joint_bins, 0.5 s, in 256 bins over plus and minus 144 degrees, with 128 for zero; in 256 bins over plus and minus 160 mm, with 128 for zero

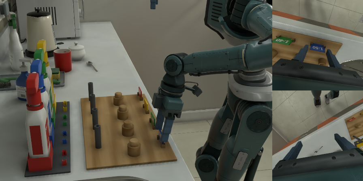R joints 120 50 -95 116 -64 98 -114, 371 -190 317, 0 0 -100, 0 100 0, 110. L joints 102 105 -126 129 -117 66 -131, 291 427 48, 19 6 -98, -30 95 0, 62. Torso joints 493. Base. Camera 239 1368 569, 12 -92 -38, -99 -13 0

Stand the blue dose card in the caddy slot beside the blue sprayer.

128 128 128 128 128 128 128 255 126 127 128 127 127 126 129 144 127 128 128 128
